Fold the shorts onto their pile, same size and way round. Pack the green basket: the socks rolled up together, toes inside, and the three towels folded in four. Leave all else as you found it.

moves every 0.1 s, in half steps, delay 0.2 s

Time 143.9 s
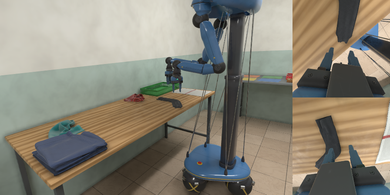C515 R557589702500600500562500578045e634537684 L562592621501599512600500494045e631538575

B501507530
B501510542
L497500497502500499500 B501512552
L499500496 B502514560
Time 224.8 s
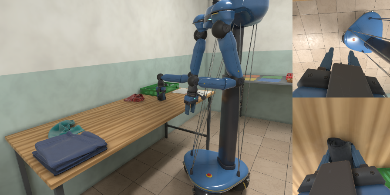C515 R533627692500600500415500553047e606566660 L572613544493599510581499559045e654560553

hold
R498506501500500500493
hold
hold
hold
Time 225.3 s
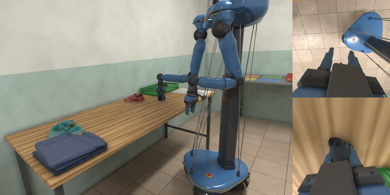C515 R533628692501600500415500553041e606566660 L572613544493599510581499559045e655560553

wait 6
R500500500
R500494500
R498484501
R500472500
R500464500
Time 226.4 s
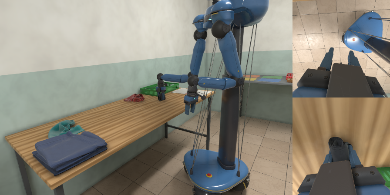C515 R533626692500600500415500553041e606566660 L572613544493599510581499559045e654560553

R500462500
R499462503
R500464506
R500464511501500502500
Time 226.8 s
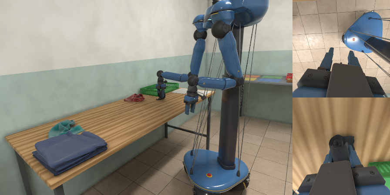C515 R533618692500600500415500553040e606566660 L572613544493599510581499559045e654560553

R499464513501502502500
R498464518
R497464520501504502500
R498466524
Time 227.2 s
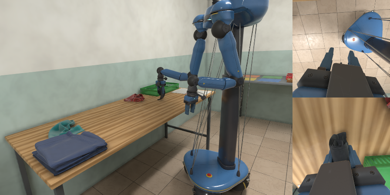C515 R533610696499600500416499554040e604565662 L572613544493599510581499559045e654560553

R499468526501504502500
R498472524501504502500
R497478520503504501500
R497484516
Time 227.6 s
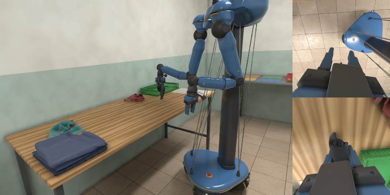C515 R532603701497600501418497557040e602565664 L572613544493599510581499559045e654560553

R499490509
hold
R501498502
hold
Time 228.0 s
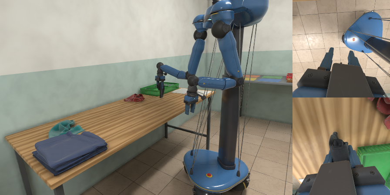C515 R532600703497600502418496557040e601564665 L572613544493599510581499559045e655560553

hold
hold
hold
hold
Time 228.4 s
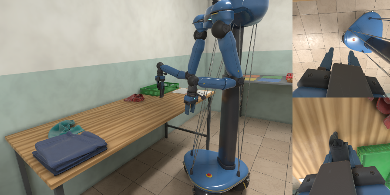C515 R532600703497600502418496557040e601564665 L572613544493599510581499559045e654560553

hold
hold
hold
hold
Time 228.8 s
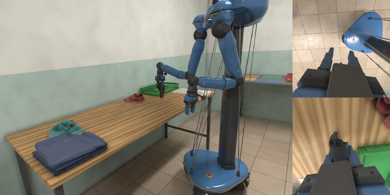C515 R532600703497600502418496557040e601564665 L572613544493599510581499559045e654560553

hold
hold
hold
hold
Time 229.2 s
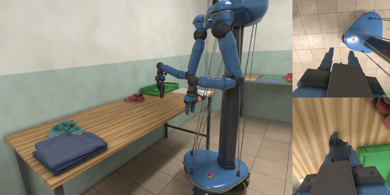C515 R532600703497600502418496557040e601564665 L572613544493599510581499559045e654560553

hold
hold
hold
hold
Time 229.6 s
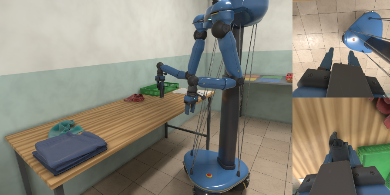C515 R532600703497600502418496557040e601564665 L572613544493599510581499559045e654560553

hold
hold
hold
hold
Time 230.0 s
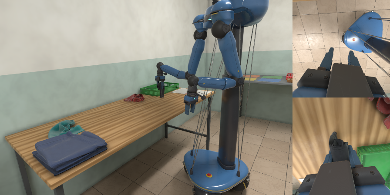C515 R532600703497600502418496557040e601564665 L572613544493599510581499559045e654560553

hold
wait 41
R500492504501502504500
R497482510505502507500
R496472517505502509500
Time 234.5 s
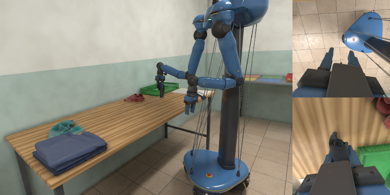C515 R532600703497600502418496557040e601564665 L572613544493599510581499559045e654560553

R494466524509502512500
R490462529509502514500
R489462534509502512500
R487466539508504510500
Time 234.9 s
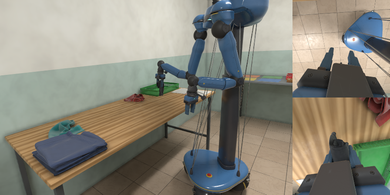C515 R531594708489599508420487558040e601564665 L572613544493599510581499559045e654560553

R487474541507504506500
R489480545503502503500
R488484549501502504500
R488486549501504504500
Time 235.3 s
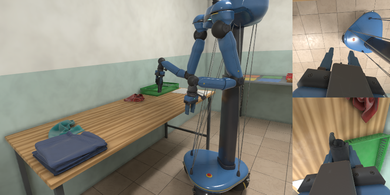C515 R528587716483598513422479559040e598563669 L572613544493599510581499559045e655560553

R487488552
R485490552503502501500
R485492551
R485494551503502501500
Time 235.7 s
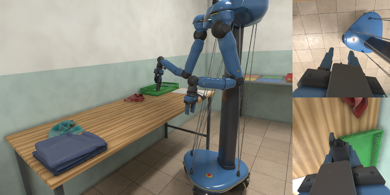C515 R525584726481597514424477561040e594561674 L572613544493599510581499559045e654560553

R482496549
R480498548501502502500
R478500549501502502500
R476500550503502503500
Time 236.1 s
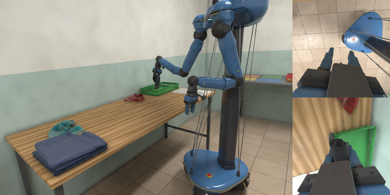C515 R521583739481597515425475561040e588556682 L572613544493599510581499559045e655560553

R476500550
R475502548503502501500
R474502546
R474502544503500501500
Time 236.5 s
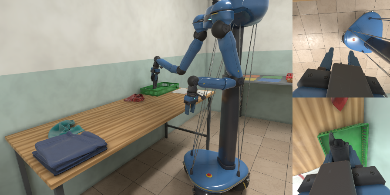C515 R516584750479596517426474562040e582551689 L572613544493599510581499559045e655560553

R472502540
R469508537501500502500
R466514536
R468524533
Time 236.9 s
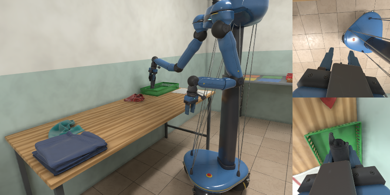C515 R510585758479596518426473562040e578547694 L572613544493599510581499559045e655560553

R471532530
R479538523
R484540514
R490538508500500500500
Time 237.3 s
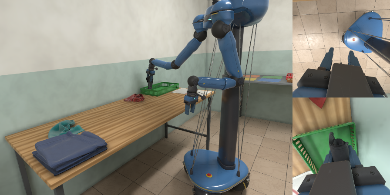C515 R502591767479596517426473562040e572538701 L572613544493599510581499559045e655560553

R494532502499500498500
R498524501
R498516501
R500508500
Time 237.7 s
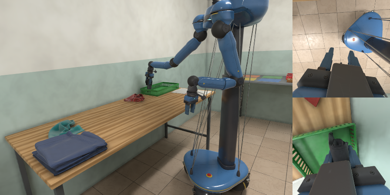C515 R500599768480596517426474562040e569534703 L572613544493599510581499559045e655560553

hold
hold
hold
hold
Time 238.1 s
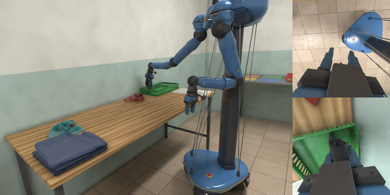C515 R500601768480596517426473562040e569534703 L572613544493599510581499559045e654560553

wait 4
R503500497497500499500
R507502495497500497500
R512506491496500495500
R516510486495500493500
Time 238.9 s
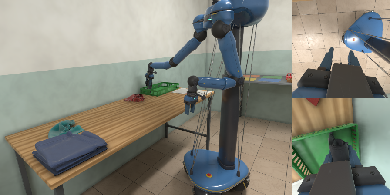C515 R501601768480597516426475562040e569534703 L572613544493599510581499559045e654560553

R518512485493500494500
R520512484493500494500
R522514483493500492500
R519516482495500491500
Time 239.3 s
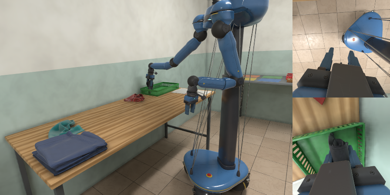C515 R505604765485598512425481563040e570535703 L572613544493599510581499559045e654560553

R517518483495500493500
R517518483496500495500
R518518485493500494500
R519518487493500494500
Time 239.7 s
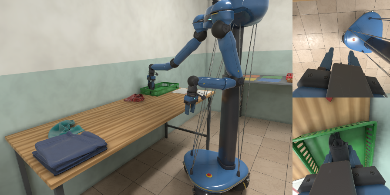C515 R508607761490599508424487564040e571536702 L572613544493599510581499559045e654560553

R517518487496500495500
R516520486496500495500
R512516487496500495500
R511514489497500497500
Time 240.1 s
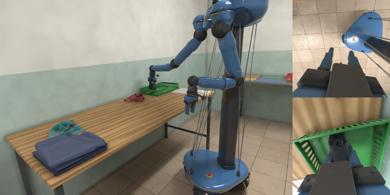C515 R512612758495600504424493564040e572538701 L572613544493599510581499559045e654560553

R508510493
R505506496499500498500
hold
hold
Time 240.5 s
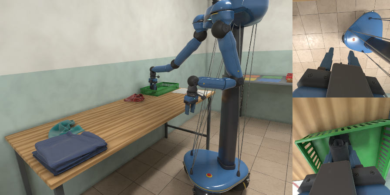C515 R514615756497600502424496564040e572539700 L572613544493599510581499559045e654560553

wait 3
R502502499
R504506499
R507512495497500499500
R506516493
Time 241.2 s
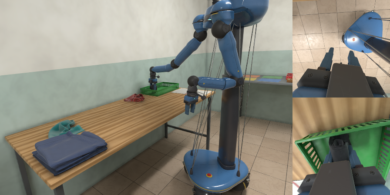C515 R514615756497600502424496564040e572539700 L572613544493599510581499559045e654560553

R505518496499500498500
R505520496
R503522497
R501522497
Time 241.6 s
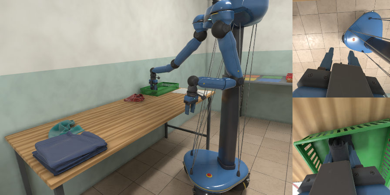C515 R516619755498600501424498564040e572538701 L572613544493599510581499559045e655560553

R500518500
R500514500
R500510500
R500508500
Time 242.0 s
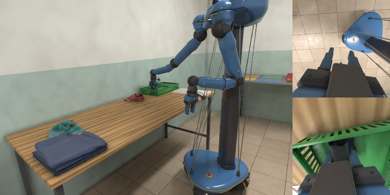C515 R516623755498600501424498564040e570536702 L572613544493599510581499559045e655560553

hold
hold
hold
hold
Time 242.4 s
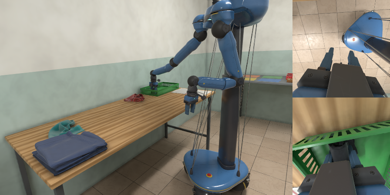C515 R516625755498600501424498564040e570535703 L572613544493599510581499559045e654560553

hold
R499500503500500500508
R495500504500500500525
R490496508501500502500
R487494511503500503540
R486486514504500505540
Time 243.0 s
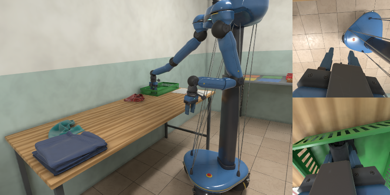C515 R515625756498600501424498564040e568532705 L572613544493599510581499559045e654560553

R488478509505500507533
R495474504
R500472500503500501506
R501468502503500501500
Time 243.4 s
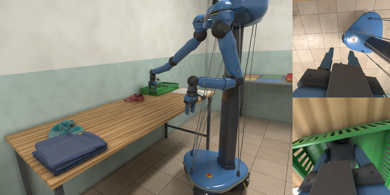C515 R512621758494600504424493564080e570535703 L572613544493599510581499559045e654560553

R500470500501500502507
R500468500
R500470500500500500508
R500470500
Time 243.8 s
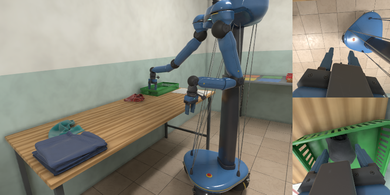C515 R512614758493600505424491564083e573539700 L572613544493599510581499559045e654560553

R501472497
R505472496501500502500
R507472495
R509472495
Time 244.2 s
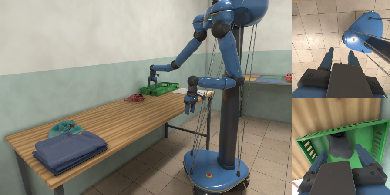C515 R513608758493600505424491564088e574541699 L572613544493599510581499559045e654560553

R510474492
R511474489
R513474489
R513478489503500501500
